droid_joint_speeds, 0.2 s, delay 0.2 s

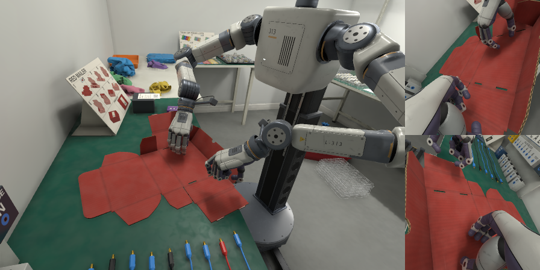R joints 56 38 -84 108 44 -49 27, 484 -39 33, 0 0 -100, 65 76 0, 40, tips 15 20 124, 21 74 125, 4 75 126, -12 75 122, -28 77 109. L joints 40 63 -68 120 42 -42 26, 459 187 53, 6 -4 -100, -78 62 -7, 28, tips 16 -17 107, 16 -77 108, 6 -44 75, -10 -40 67, -21 -39 60. Torso joints 730. Base. Camera 773 556 496, -45 -73 -52, -87 49 6

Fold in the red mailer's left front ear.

[-0.11, -0.06, -0.03, -0.19, -0.06, 0.15, -0.06, 0.59, 0.000, 0.000, 0.000, 0.000, 0.000, 0.000, 0.000, 0.000, 0.000, 0.000, 0.000, 0.000, 0.000, 0.000, 0.000, 0.01, -0.02, -0.01, -0.03, 0.03, 0.00, -0.03, 0.71, 0.000, 0.000, 0.000, 0.000, 0.000, 0.000, 0.000, 0.000, 0.000, 0.000, 0.000, 0.000, 0.000, 0.000, 0.000, 0.000, 0.000, 0.000, 0.00]
